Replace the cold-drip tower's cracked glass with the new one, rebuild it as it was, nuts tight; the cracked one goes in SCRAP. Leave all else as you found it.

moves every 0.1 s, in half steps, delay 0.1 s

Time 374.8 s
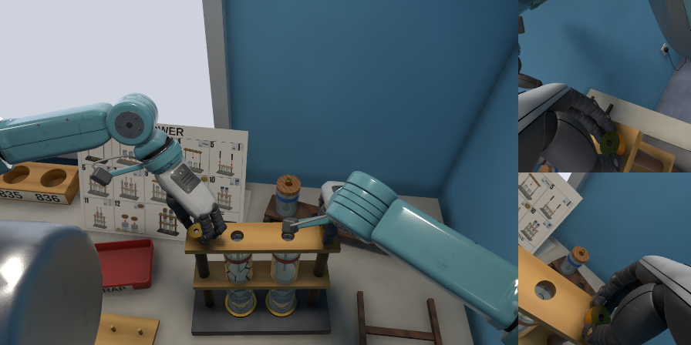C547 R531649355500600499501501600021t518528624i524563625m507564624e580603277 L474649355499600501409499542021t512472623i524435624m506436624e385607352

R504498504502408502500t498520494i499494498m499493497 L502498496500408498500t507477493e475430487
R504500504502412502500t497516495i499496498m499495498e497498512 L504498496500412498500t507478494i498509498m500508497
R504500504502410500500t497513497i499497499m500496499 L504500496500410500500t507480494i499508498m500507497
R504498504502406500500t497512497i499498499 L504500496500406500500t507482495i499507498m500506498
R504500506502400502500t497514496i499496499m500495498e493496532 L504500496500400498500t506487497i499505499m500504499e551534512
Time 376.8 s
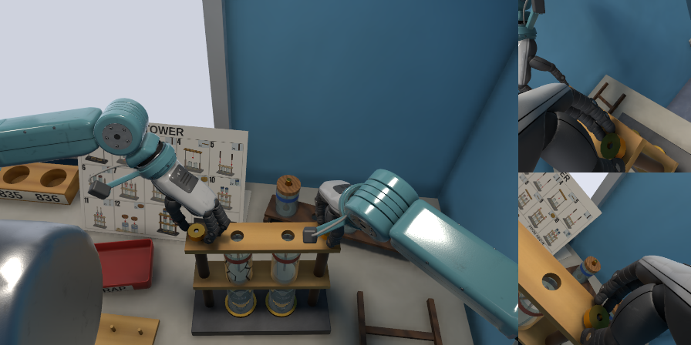C547 R532649355500600499498501600032t516523624i523570625m507570625e580603276 L474648354500600500408500539032t512477623i524431625m506431625e384608352

R502500502500612500500t499505500i500496500m500495500 L500500500502614500500t502495500i500504500m500504500
R502498502502604500500t499505500i500496500 L500500498500604500500e605476479
R500498500502564500500t501504499i500501500m499500500 L500500498500564500500t501499500i500499500m500499500
R500500500500524500500t502512497i500497499m500498498 Lt501492498i500501499m500501499
Rt503521494i499493498m500494497 L500500498502504502500t501483496i499505498m500505498
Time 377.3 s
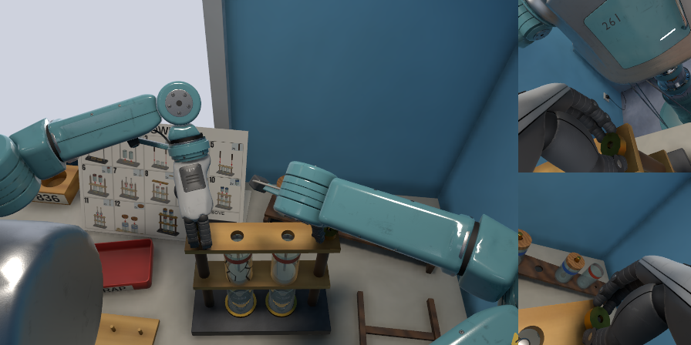C547 R532648356500600501574499567027t514524625i523567625m506566625e572593295 L474648354501600499471502596027t515476624i524434625m506434625e408609350

Rt503526492i499490497m500491496 Lt502474492i499511497m500510496
hold
R502498504498490500500t503525492i499491498m499490497 L502498498502490502500t502475492i499510498m500509497e488490503
R502498504498450500500 L502500498502448502500
R502500504500410502500 L502500500502408500500e399484519
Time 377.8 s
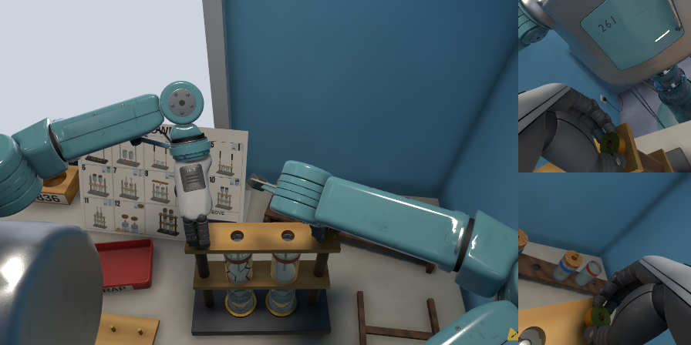C547 R532649355500600500574500567022t514527624i523563624m506564624e572593295 L474648354500600499471501596022t515473624i524436624m506436623e408608350

R502500502500390502500i499493498m500492497 L502500500502392500500t503476492i498508497m499507497
R502500502500388500500t502520494i499495498m500495498 L502500500500392500500t503480494i499506498m499505498
R502500502502394500500t502516495i499496498m500495498 L502500500498396498500t503483496i499504499m500504499e418454494
R502500504502400502500t501514496i500497499m500497499 L502500500500402498500t503485496m500503499
R504498504502408502500 L502500500500408498500
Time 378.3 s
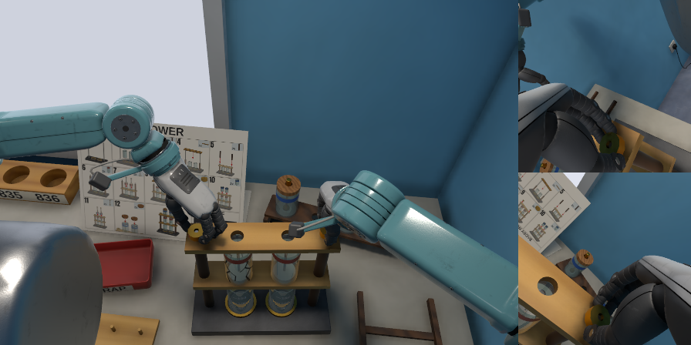C547 R531649355501600499494501600022t515527624i523564624m506564624e580603276 L474648354499600501407499536022t515473624i524436625m506436624e383601352

R502498504502414502500t500518495i499494499m500494498 L504500500498416498500t502487497i499504499
R502500504500418502500t500522493i499492498m500492497e495492516 L502500500498420498500t502488497m500503499
R502498504500420502500t500523493i498491498 L502500500500420500500m500504499
R502498504500420502500t499522493 L502500500500418500500t503487497e532468489
R500500504500416502500t499519494 L502500500500416500500t504485496i499505498m500505498
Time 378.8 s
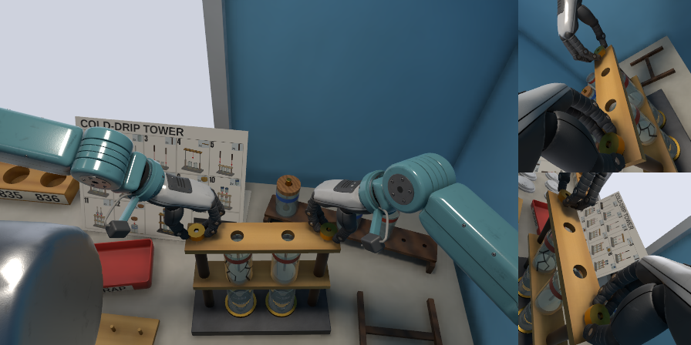C547 R532648355501600499425501566021t516528624i524565625m506564624e580604277 L474648354500600500408500461023t514473624i523436625m506435624e381581345

R500500504500406502500t498517495i499492498m500493498 L502500500500406500500i499506498m500506498
R500500504502398502500t498513496i500494498m500495498 L504500500500398502500t503488497i499505499m500505499
R500500504502430502500t500505499i500498500m500498500e475492559 L504500502502428500500t501496499i500502500m500502500
R500500504502478502500t501500500i500501500m500500499 L502500500502476500500t499501500i500500501m500499500
R500500504502536500500t500499500i499502500m500501500 L502500500500536502500t500501500i500499500
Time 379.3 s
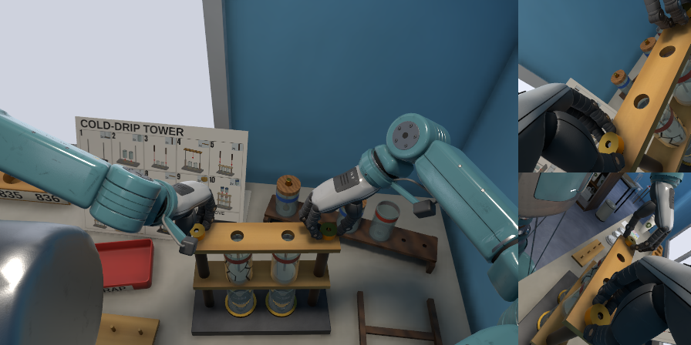C547 R532648355501600499400500496022t516528624i524565625m506565624e575602293 L474648354500600500461500408023t514473624i523435625m506435625e395576343

R502500504500580500500t500499500i499502500m500502500 L502502500498584502500t500502500i500498500m500498500
R500498502500594502500t500498500i499502500m500503500 L500500500500598500500t500502500i500497500m500498500e427530515
R500498500500588502500t500497500i500502500m500503500e517506433 L498498502500592500500t500503500i500497500m500497500
R500498500500582502500m500502500 L502498502500584500500t500502500
R500498502500580502500 L502498502500582498500i500499500
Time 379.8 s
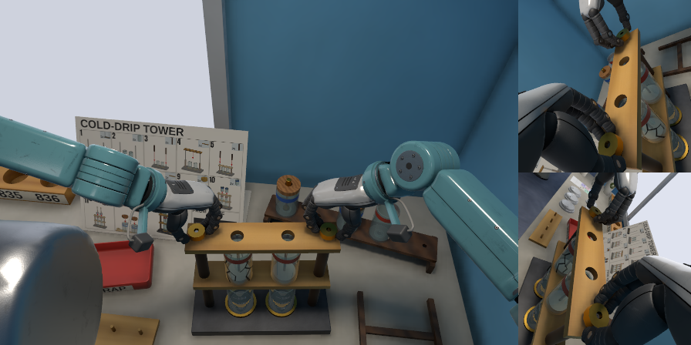C547 R532649355501600500415501552029t516524624i523569625m506568624e580603280 L474648354499600500415499447030t514476624i523432625m506431625e383581346

R500500500500580502500m500501501 L500500500500582498500t501501500i500499500e483584527
R500500500500582500500t499500500 L500500502500586500500t501500500e499610528
R500500502500588500500i500501500m501501501 L500502502502592502500i500499500e527616523
R502500502500596500500 L500502500502598500500
R502500500500602500500m500501500 L500502500500606500500
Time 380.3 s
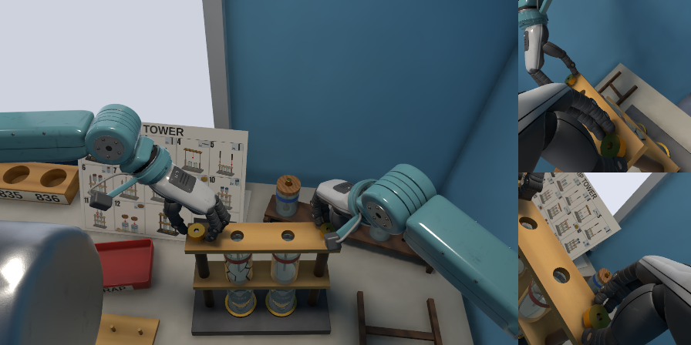C547 R532648355500600499474501596032t515523624i523570625m506570625e581604274 L474648354500600500402500522032t515477624i523430625m506430625e381604352

R500500500500608500500i501496500m500496500e479460567 L500502500500612500500t500496500i500503500m500502500
R500500502502610500500i501495500m500495500 L500502500500614500500t500495500i500504500m500504500
R500500502502600500500i500498500m500498500 L500500498502604500500t500495500i500504500e609484481
R500498502500562500500t501509499i499497499m500498499 L502498498502562500500t500499500i500499500m500499500
R502500500500512500500t501518496i499494498m500494497 L502498498502510502500t500492498i500502499m500501499
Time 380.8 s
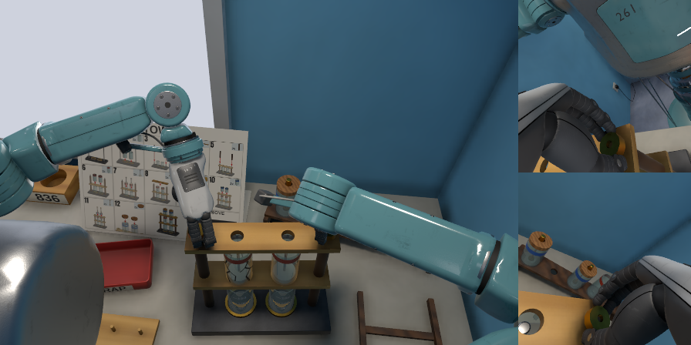C547 R532648356500600500562500578029t515523624i524567625m506566626e574595291 L474648354501600499463501593027t515475625i523434625m506433625e405611350

R500500500500454500500t503527492i499489497m499489496 L500500500504452502500t501482495i499506498m500505498
R502500502500410500500t503526491e538534420 L500500502504408502500t502473491i499511497m500510496e405496520
R502498502500392500500t502526491i499491497m500490496 L502500500502388502500
R502498502502390500500 L502498498500386500500t505475492i499512497m500509497e396472505
R502498504502396502500 L502498498500394498500
